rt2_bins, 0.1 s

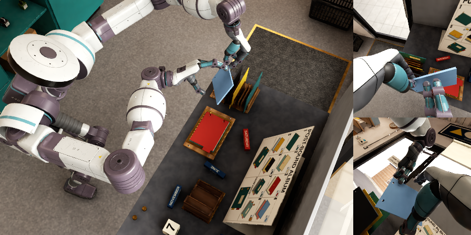R 750 201 1106, 87 6 -48, 44 35 83, 119, tips 21 -22 146, 30 137 151, 6 140 150. L 793 280 1120, -34 -43 -84, -79 -36 50, 0, tips 21 -49 152, 25 -68 154, 9 -56 79. Base. Camera 845 -684 2372, -14 47 -87, 97 25 -1

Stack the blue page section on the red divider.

0 130 128 127 128 128 128 0 128 128 128 128 128 128 128 128 128 128 128 128 128 128 128 255 128 128 128 128 128 128 128 128 128 128 128 128
